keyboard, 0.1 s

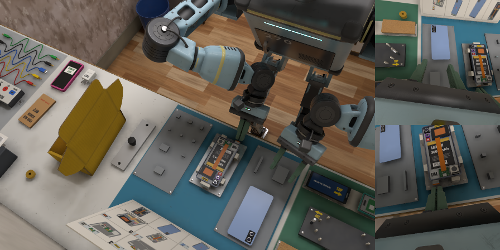R 68 955 482, -30 80 -53, -87 0 49, 2. L 170 875 325, -44 77 -46, -73 0 69, 50. Base. Camera 1836, -10 87 49, 99 11 0

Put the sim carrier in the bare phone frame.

R> s1 z4
